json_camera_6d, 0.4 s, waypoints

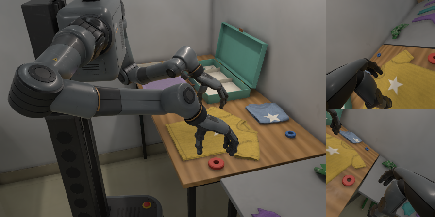R 153 121 918, 5 88 48, 98 -13 13, 69, tips 17 4 124, 27 88 125, 6 90 125, -16 91 121. L 194 -18 1231, 5 87 49, -99 -2 14, 69, tips 17 -4 124, 27 -88 125, 6 -90 125, -16 -90 121. Base. Camera 725, -5 -87 -48
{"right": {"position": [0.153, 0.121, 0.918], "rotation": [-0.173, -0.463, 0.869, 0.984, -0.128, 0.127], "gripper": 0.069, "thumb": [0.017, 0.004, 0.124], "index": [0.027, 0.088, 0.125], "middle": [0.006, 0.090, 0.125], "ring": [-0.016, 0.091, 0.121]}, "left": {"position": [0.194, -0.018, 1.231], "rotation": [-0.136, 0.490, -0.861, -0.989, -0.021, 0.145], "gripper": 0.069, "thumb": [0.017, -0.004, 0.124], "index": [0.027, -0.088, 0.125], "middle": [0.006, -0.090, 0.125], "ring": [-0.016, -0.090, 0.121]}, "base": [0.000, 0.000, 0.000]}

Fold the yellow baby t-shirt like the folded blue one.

{"right": {"position": [0.194, 0.110, 0.967], "rotation": [-0.364, -0.431, 0.825, 0.929, -0.228, 0.291], "gripper": 0.054, "thumb": [0.017, 0.012, 0.124], "index": [0.027, 0.081, 0.125], "middle": [0.006, 0.082, 0.125], "ring": [-0.016, 0.081, 0.121]}, "left": {"position": [0.221, -0.027, 1.248], "rotation": [-0.283, 0.477, -0.832, -0.958, -0.095, 0.271], "gripper": 0.055, "thumb": [0.017, -0.014, 0.124], "index": [0.027, -0.080, 0.125], "middle": [0.006, -0.083, 0.125], "ring": [-0.016, -0.081, 0.121]}, "base": [0.000, 0.000, 0.000]}
